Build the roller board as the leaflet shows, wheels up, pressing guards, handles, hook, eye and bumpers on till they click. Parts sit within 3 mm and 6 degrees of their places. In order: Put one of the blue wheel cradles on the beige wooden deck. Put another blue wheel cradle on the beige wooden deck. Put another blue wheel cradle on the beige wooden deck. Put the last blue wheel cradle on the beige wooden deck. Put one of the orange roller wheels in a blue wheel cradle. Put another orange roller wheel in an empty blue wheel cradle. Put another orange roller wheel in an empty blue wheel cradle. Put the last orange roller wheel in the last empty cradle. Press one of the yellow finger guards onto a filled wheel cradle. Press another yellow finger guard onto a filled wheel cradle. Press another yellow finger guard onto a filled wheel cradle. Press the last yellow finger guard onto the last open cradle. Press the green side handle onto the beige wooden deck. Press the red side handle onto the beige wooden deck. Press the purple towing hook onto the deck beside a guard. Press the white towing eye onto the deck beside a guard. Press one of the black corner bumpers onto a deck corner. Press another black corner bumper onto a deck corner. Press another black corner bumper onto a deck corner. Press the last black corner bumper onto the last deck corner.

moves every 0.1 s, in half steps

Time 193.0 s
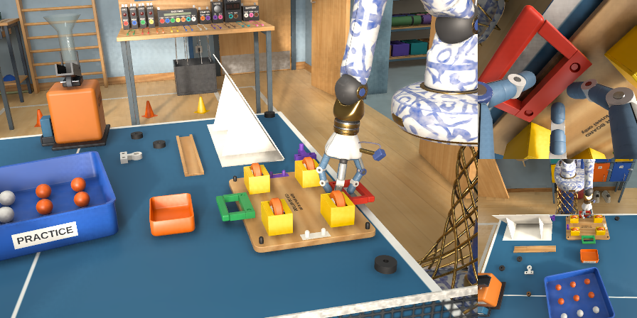C522 R554628522490599495408489463044t500461646i517514644m476515646e584489540

Rt500497501i514504503m491505500
R500486500t500503501i508502502m498501501
R501460502500498500500t500504500i505501501
R508444519502496499500t500504500
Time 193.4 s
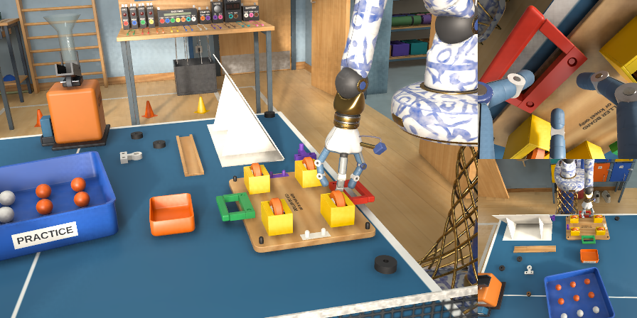C522 R555624522490599495408489463054t500462647i528517646m471517647e586486541

R517440546502494499500t500504500
R522454572502492496500
R525476590502488496500t500501500
R518496597502488496500
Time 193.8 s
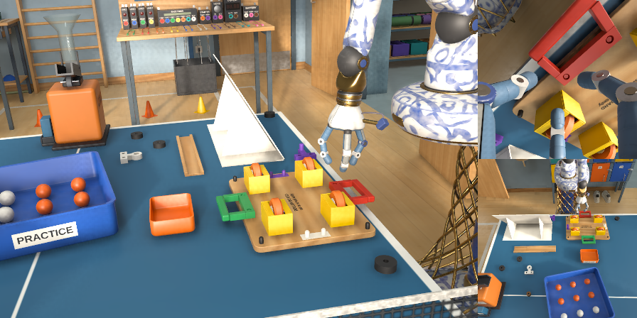C522 R559615539492600496411491456052t500466647i529517646m471517647e589476553

R506502600504488495500
R491504601504488495500
R481504600504486495500
R473504598504486495500
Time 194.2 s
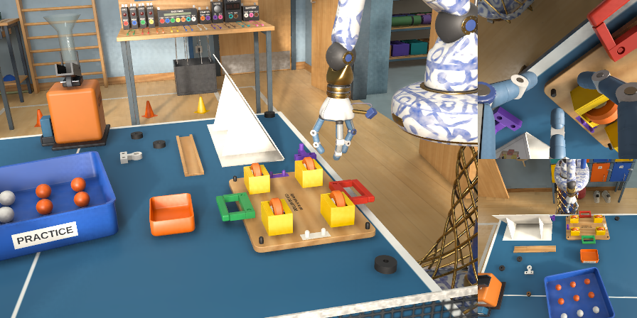C522 R557616560495600497415495447052t500466647i529517646m471517647e584476569

R467504597504488495500
R463504595503488498500
R462504594503488498500
R462506594502490496500
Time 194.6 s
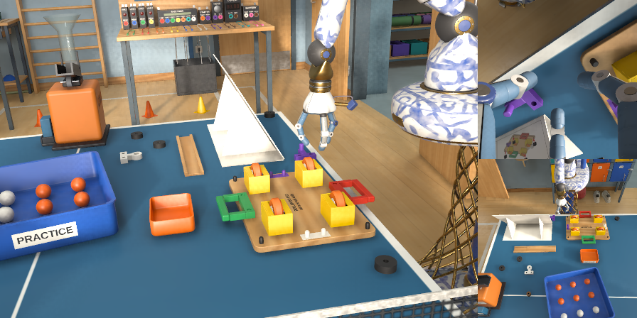C522 R549617581498600499420498439052t500466647i529517646m471517647e581478585

R461508595502492496500
R466514581503492498500
R476522560
R487520533
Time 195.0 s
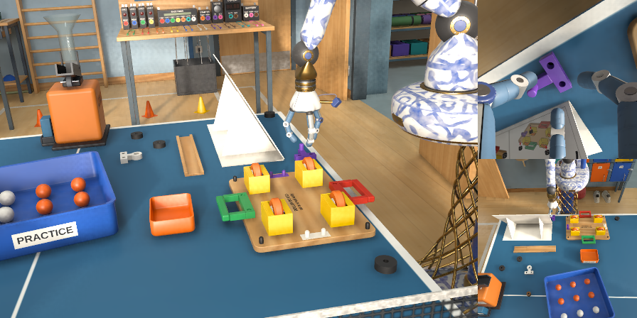C522 R542620596500600500423500436052t500466647i529517646m471517647e578484597

R496510515
hold
hold
hold
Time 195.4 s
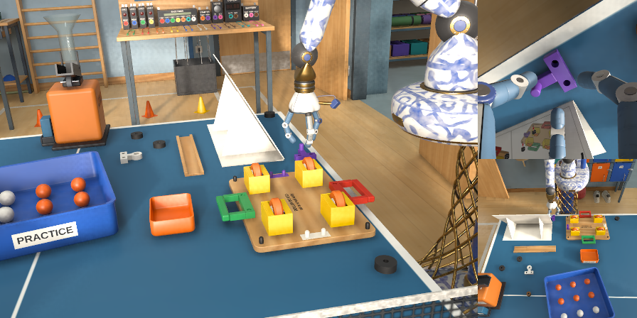C522 R542621597500600500423500436052t500466646i529517646m471517647e577485598

R499508496
R501518494500502500500
R501528494
R501532497
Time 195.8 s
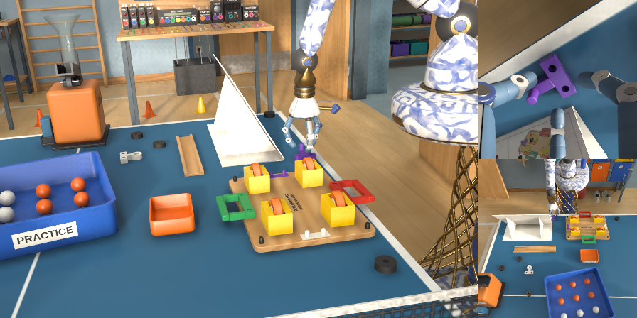C522 R542626596500600500423500437052t500466646i529517646m471517647e575487598

R502532499
R500528500
R500522500
R500516500
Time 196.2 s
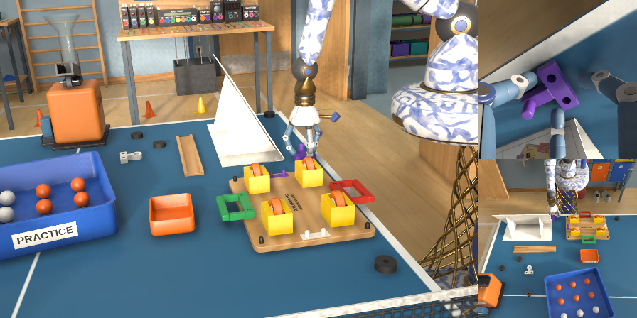C522 R542631597500600500423500437052t500466646i529517646m471517647e572492597

R500508500
R500502500
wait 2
Rt500505500i496497500m505497500
hold
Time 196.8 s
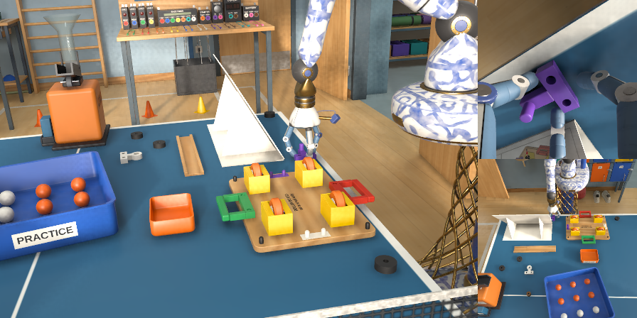C522 R542632597500600500423500437050t500467646i528517646m472517647e571493597

Rt500505500i496498500m505497500
Rt500505500i496498500m505497500
Rt500505500i496498500m505497500
Rt500505500i496498500m505497500
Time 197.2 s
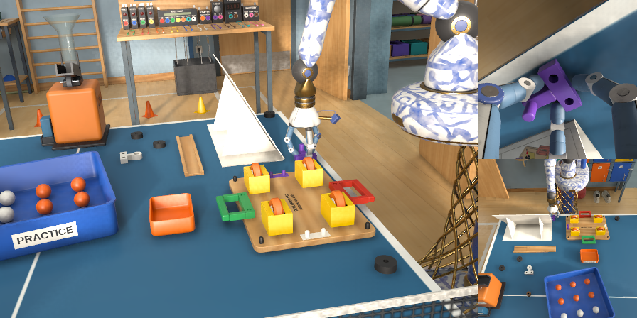C522 R542632597500600500423500437036t500474647i523514646m478513647e571493597

Rt500505500i496498500m505497500
Rt500505500i496498500m505497500
Rt500505500i500499500m505497500
Rt500505500m501500499
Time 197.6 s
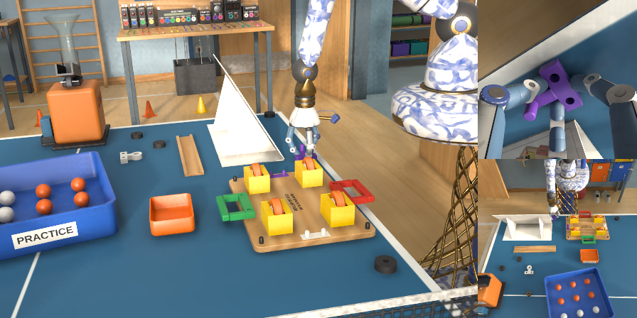C522 R542632597500600500423500437028t500480647i522513647m483510648e571493597

Rt500506500
Rt500506499i499500499m499501499
Rt500507499
Rt500503499i498497499m501499500
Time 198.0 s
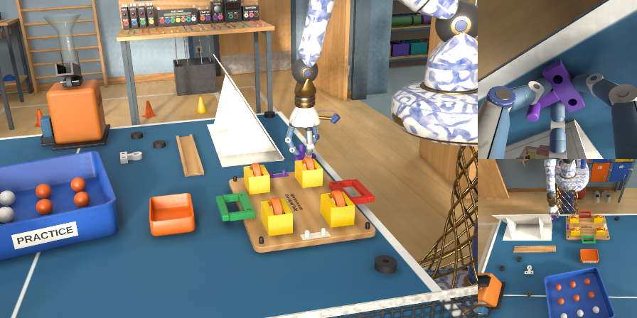C522 R542632597500600500423500437027t500484647i523515647m482511646e571493597

Rt500515492i480486490m518489490
Rt500527483i465478476m533480475
Rt500534474i458474463m540477462
Rt500532477i461475467m537479467
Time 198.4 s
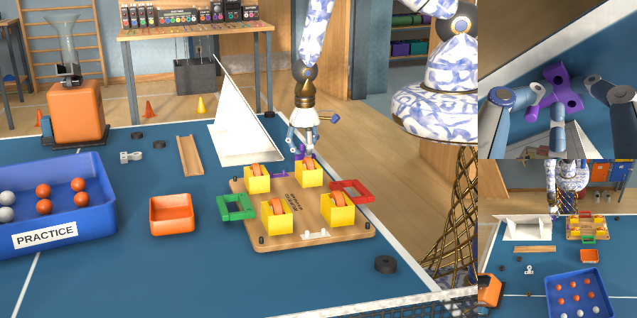C522 R542632597500600500423500437021t500486646i520514646m485509645e571493597

R497486495t500526483i467478476m532482476
R492464488t500523486i469479479m529483479
R479450466i469479478
R460450438t500524485
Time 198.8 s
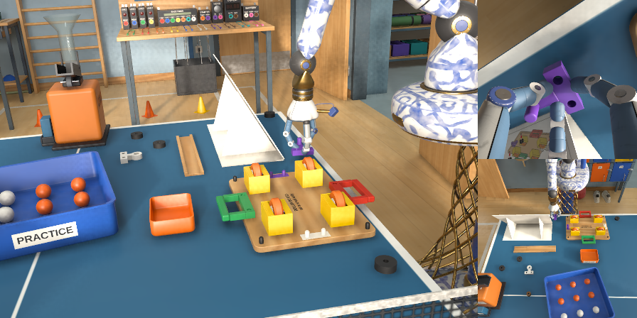C522 R539624591500600500423500437021t500486646i520514646m485509645e574489595

R446458418
R442468409500498500500
R441476407m530484478
R440480405500498500500
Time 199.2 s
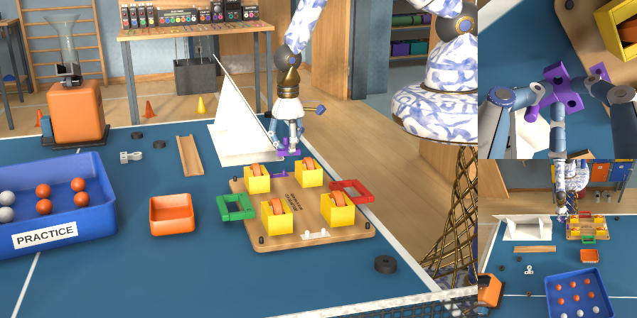C522 R527618572500600500423500436021t500486646i520514646m485509645e573488584

R448488417
R460502438
R474510462
R489506483
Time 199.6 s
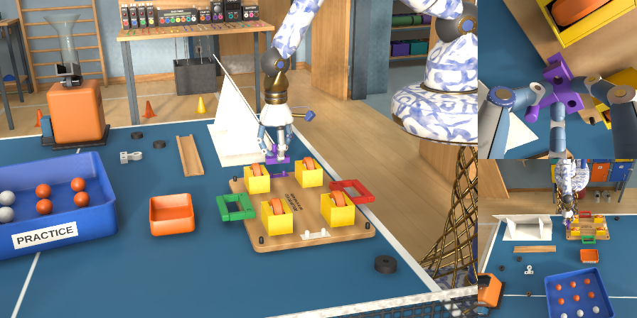C522 R519618560500600500423500436021t500486646i520514646m485509645e569492576

hold
hold
hold
R499510503498496501500i469478478m530485479
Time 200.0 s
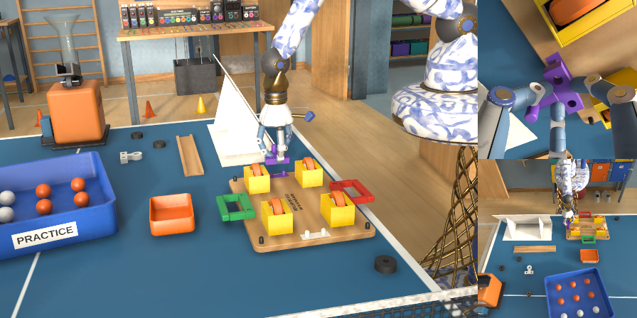C522 R519618560500600500423500436021t500486646i520514646m485509645e569492575

R501522504497494499500
R501528504499494498500
R499526503499494498500
R500526500
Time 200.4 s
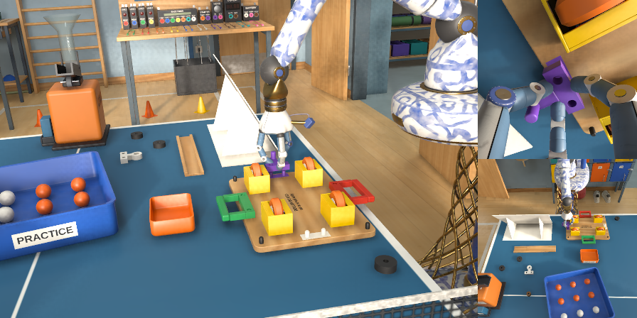C522 R519624560501600499427500432021t500486646i521513646m485509645e567496577

R500526500
R500522500
R500516500
hold
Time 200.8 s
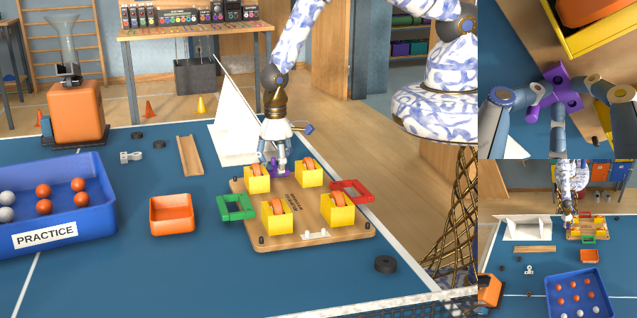C522 R519628560501600499427500432021t500486646i521513646m485509645e565500576

Rt500525484i467478476m532484477
Rt500528481i464476471m535482472
Rt500531478i461474466m538480467
R500504500t500532477i459473464m539479465
R500508500
R500512500
R500516500
R500520500
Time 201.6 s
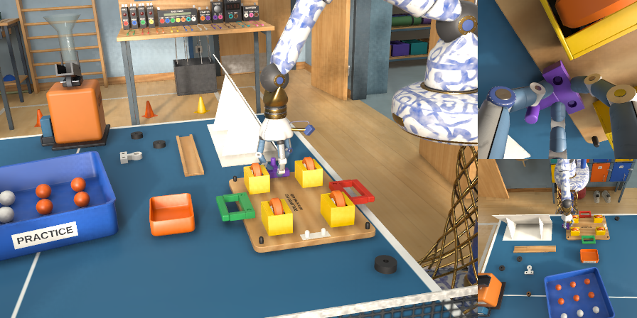C522 R519628560501600498427499432021t500487645i520513646m485509645e565500576

R500526500t500533476i459475465m538477465
R502528499
R500532500
R500536500
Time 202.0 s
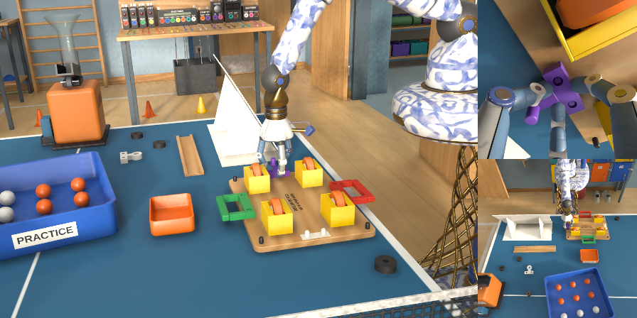C522 R519629560500600498427499432021t500487645i520513645m485509644e564500576

R497502499
hold
hold
R500504500
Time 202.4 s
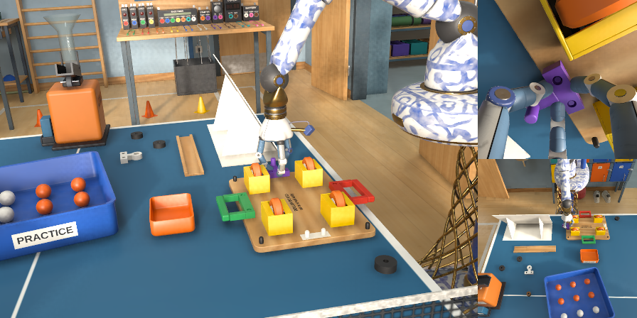C522 R519628560501600499427500432021t500486645i520513645m485509645e565500576

hold
hold
R500502500
R500500500
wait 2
Rt500518490i476486487m522487486
Rt500499500i499500500m501500500
Ri501500500m499500500
Rt500499500i501500500m499501500
Rt500499500i500500499m499501500
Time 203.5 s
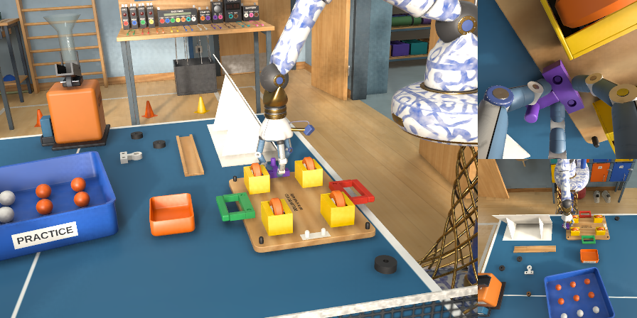C522 R519628560501600499427500432026t500484646i523514646m483510645e565500576

Rt500498500i501501500m499501500
Rt500487500i507504500m492505500
Rt500480500i513507500m485508501
Rt500484500i510505500m487507501
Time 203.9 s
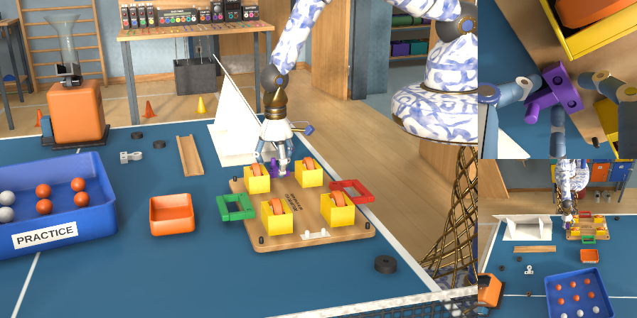C522 R519628560501600499427500432050t500468646i531519646m473516646e565500576

Rt500494500i504501500m494503501
Ri498498500
Ri496497500
hold
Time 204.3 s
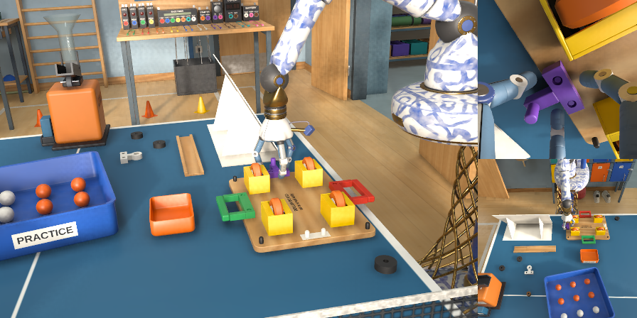C522 R519628560501600499427500432054t500465646i531518646m470517647e565500576

hold
R500488500
R500470500
R500448500
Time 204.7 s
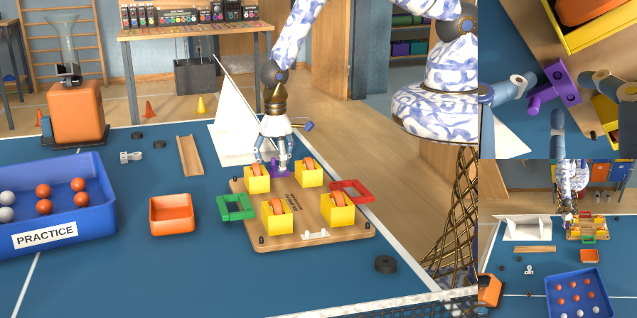C522 R519626560501600499427500432053t500465646i530517646m470517647e566498577

R500430500
R500428500
R500444500
R500466500
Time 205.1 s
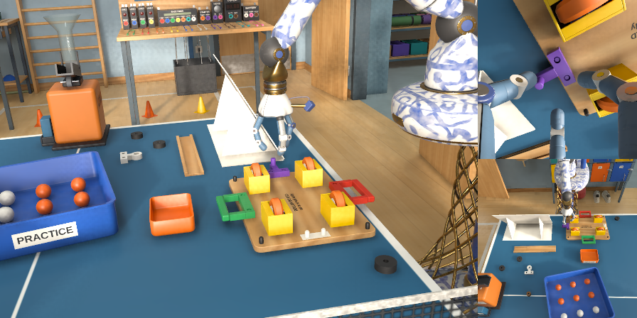C522 R519612560500600498427499432053t500465646i530517646m470517647e571489578

hold
R500496500
hold
hold
B501500500
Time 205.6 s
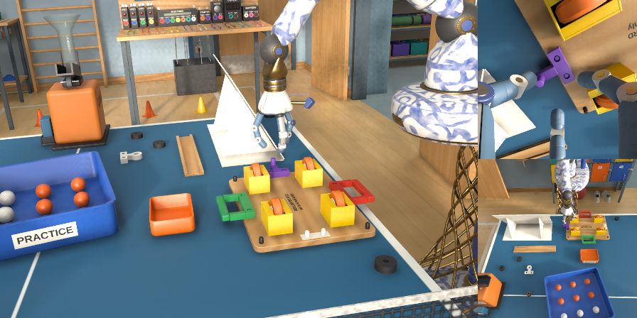C522 R519610560501600498427500432053t500465646i530517646m470517647e572488578

B505499500
B510497500
B515495500
B520493500
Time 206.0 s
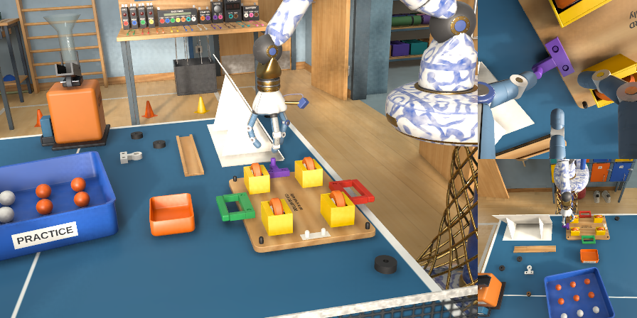C522 R514610561501600499427500432053t500465646i530517646m470517647e568488578

B525492500
B530491500
B534489500
B537488500
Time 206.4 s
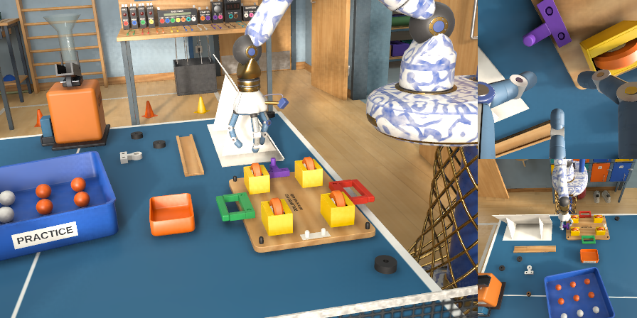C522 R501610563501600499427500432053t500465646i530517646m470517647e556488580

B539488499
B542487499
R500500500 B544486500
B545486500
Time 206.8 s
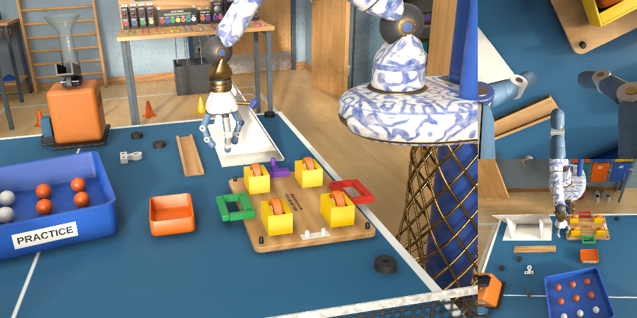C522 R484610565501600499427500432053t500465646i530517646m470517647e537488583

B544486500
B544486500
B544486500
B542487500
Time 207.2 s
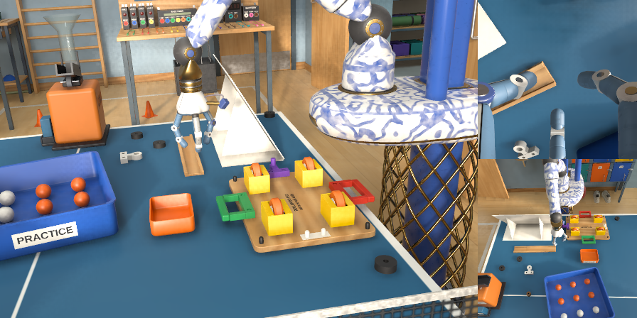C522 R462610568501600498427500432053t500465646i530517646m470517647e517488586

B540487500
B537488500
B534489499
B530491499
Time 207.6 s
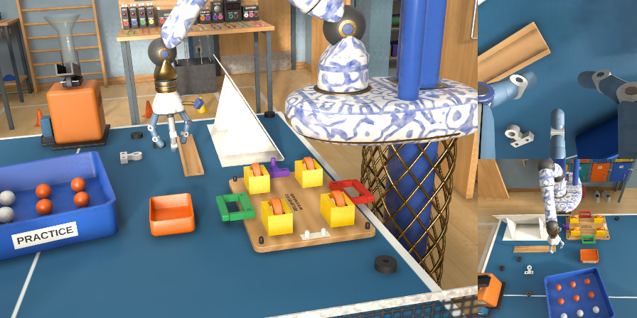C522 R446610571501600499427500432053t500465646i530517646m470517647e501488588

B526492500
B521493500
B516495500
B511497500
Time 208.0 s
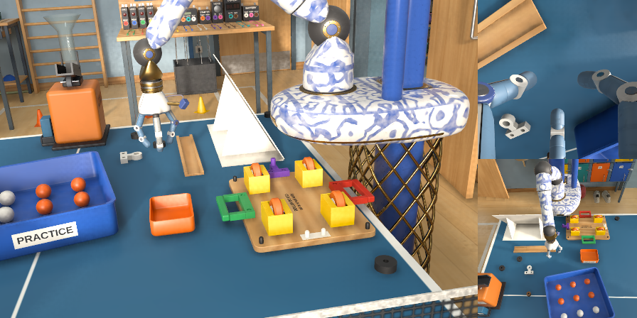C522 R437610572501600498427500432053t500465646i530517646m470517647e491488590

hold
hold
hold
hold
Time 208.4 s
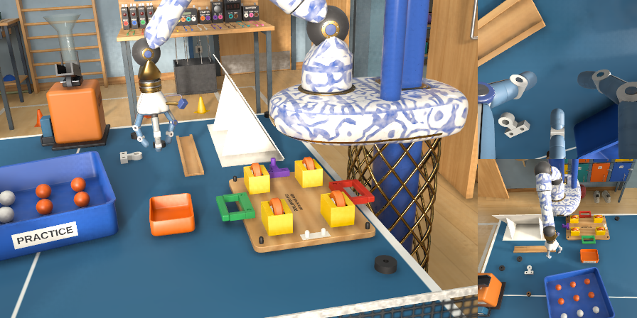C522 R437610572501600499427500432053t500465646i530517646m470517647e489488590

hold
hold
R498500504
R483504521500494500500
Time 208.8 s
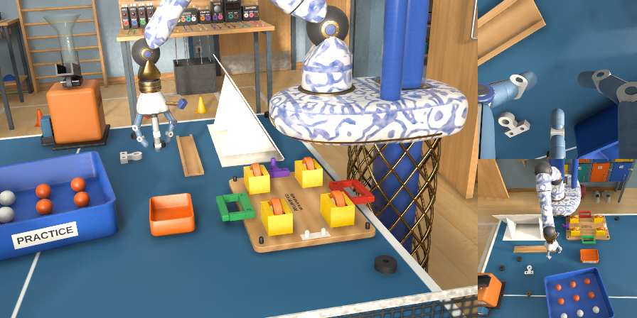C522 R436610573501600499427500432053t500465646i530517646m470517647e489488590

R467506540500488500500
R449510559500480500500
R437512574501472502500
R433516580501468502500
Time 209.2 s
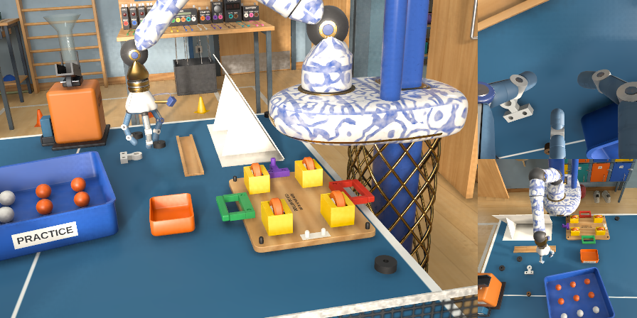C522 R424612586501600499440500420053t500465646i530517646m470517647e485495597

R432516581501466502500
R433516580501464502500
R435518578501466502500
R435528576502470503500
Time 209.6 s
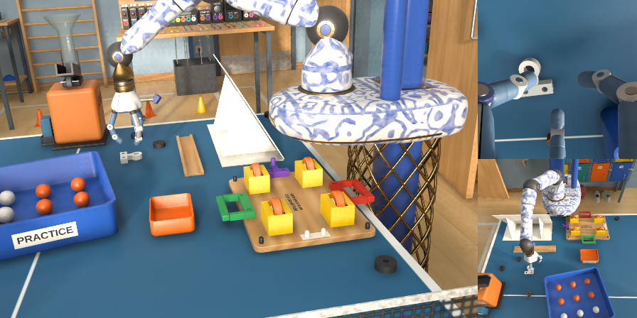C522 R412616601501600499459500409053t500465646i530517646m470517647e480509607

R440540568502474503500
R458546548501482502500
R478546527
R491528508501498502500
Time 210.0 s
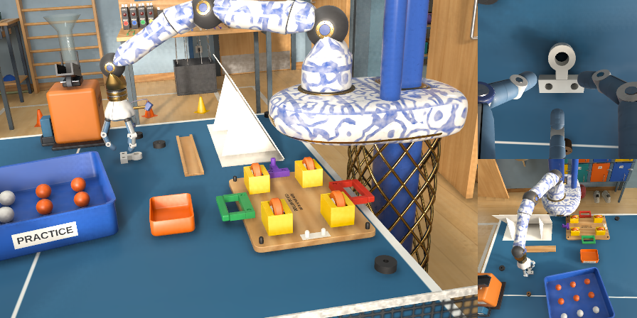C522 R402626612501600500472500404053t500465646i530517646m470517647e476527611

hold
R499500498
hold
R499502498
R502510492
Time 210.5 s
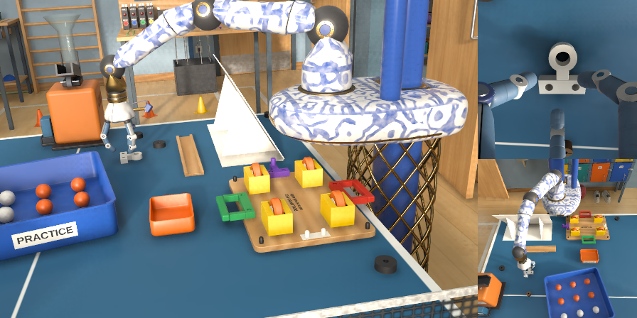C522 R402626612500600500472500404053t500465646i530517646m470517647e475528610

R503520486
R500522490
R499520496
R499516498
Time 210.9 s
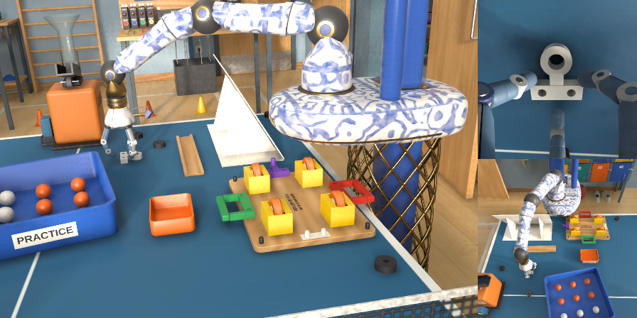C522 R402630610500600500472500404053t500465646i530517646m470517647e475531609

R502514499
hold
hold
hold
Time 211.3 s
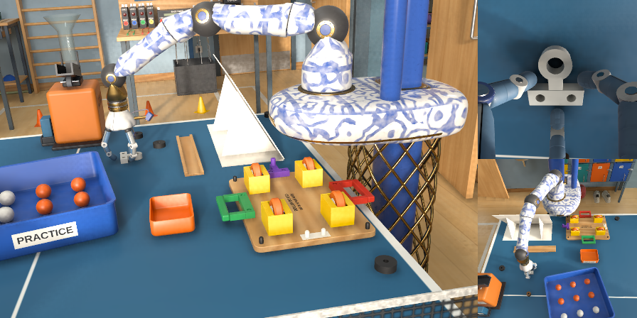C522 R402632610500600500472500404053t500465646i530517646m470517647e475532609

Rt500504500i496498500m504497500
hold
Rt500504500m504498500
Rt500504500i496498500m504498500
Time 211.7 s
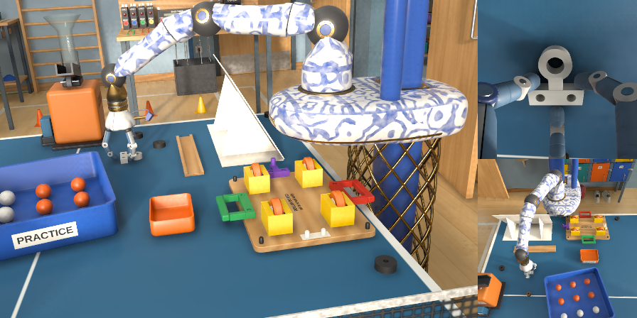C522 R402632610500600500472500404044t500470646i526515646m474515647e475532609

Rt500504500m504498500
Rt500504500i497498500m504498500
Rt500504500i497498500m504498500
Rt500504500i497498500m504498500
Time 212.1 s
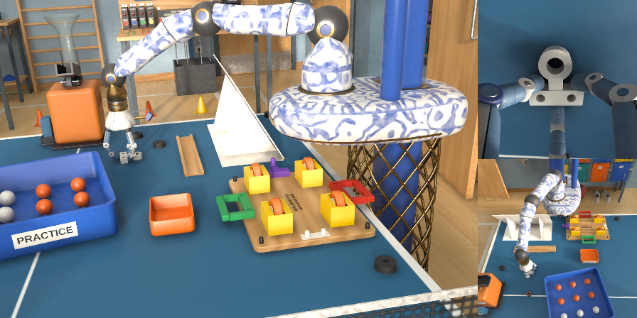C522 R402632610500600500472500404034t500475646i522513646m479512647e475532609

Rt500504500i497498500m504497500
Rt500504501i496498501m501500500
Rt500499500i496498500
Ri495498500
Ri494497499m500499499
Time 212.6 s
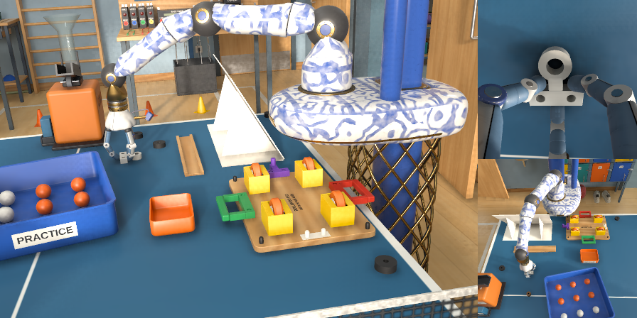C522 R402632610500600500472500404031t500477647i520511647m479513647e475532609

hold
Rt500506498i491495496m510495496
Rt500521491i475486484m527485485
Rt500531481i463480468m540479469
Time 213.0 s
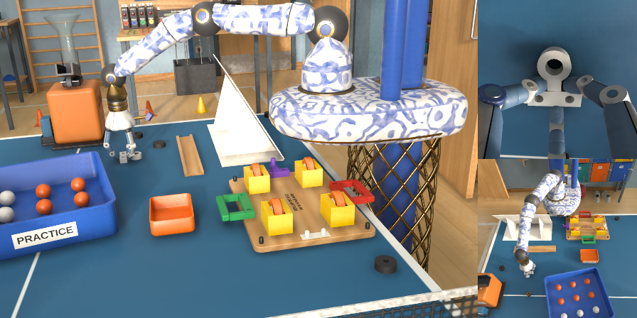C522 R402632610500600500472500404023t500480645i514505645m480511646e475532609

Rt500531479i463482465m542476463
R502488496t500530480i463483466
R509464489501502502500t500528481
R527452472501508502500t500528482m541475463
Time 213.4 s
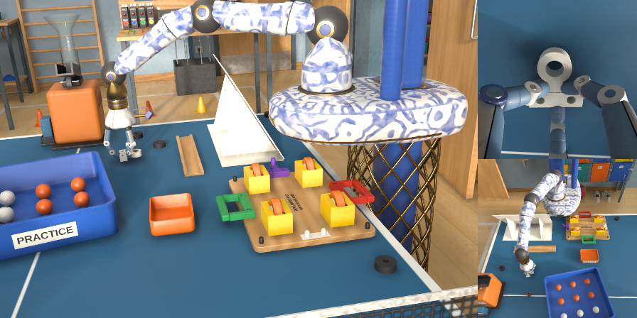C522 R403629609500600501471500404020t500482644i513505644m481512646e475527609

R552458448500514500500
R571470430499518498500
R577478421497522499500
R577484421499524498500i463484467m541474463
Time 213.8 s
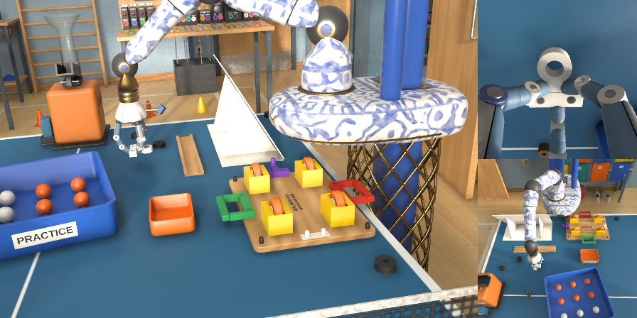C522 R416622595499600500459500409020t500482644i513505644m481511646e480507604

R575486422499524498500
R577486421499524498500
R577486421499526498500
R577488421499528498500i462485467m541474462
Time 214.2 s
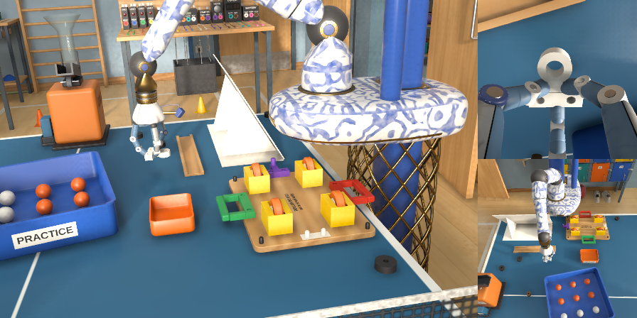C522 R433619579499600500443499418020t500482644i513505644m481511646e485495593

R577488421499528498500
R575488422499530498500
R575486422501530497500
R575486422501530497500
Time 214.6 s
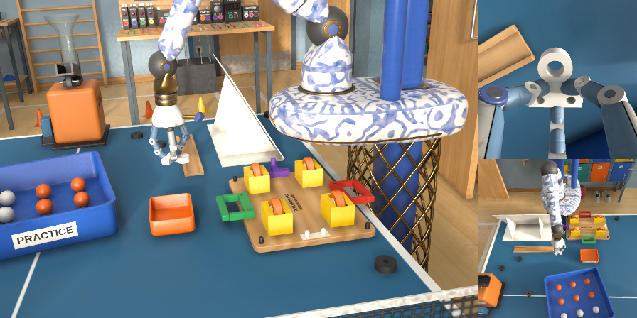C522 R449617562499600500426500432020t500482644i513505644m480511646e492486580

R577488421500530500500
R575488422500530500500
R575488422499532498500i462486467m541474462
R574488420499532498500
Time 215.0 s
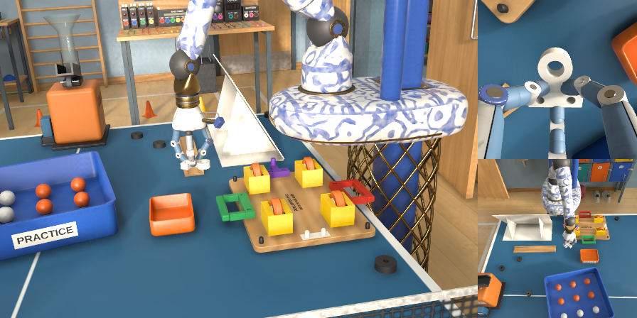C522 R463614547499600501414499448020t500482644i513505644m480511646e501481566

R575488422499532498500
R575486422500532500500
R575486422500532500500
R574486420499530498500i462487467
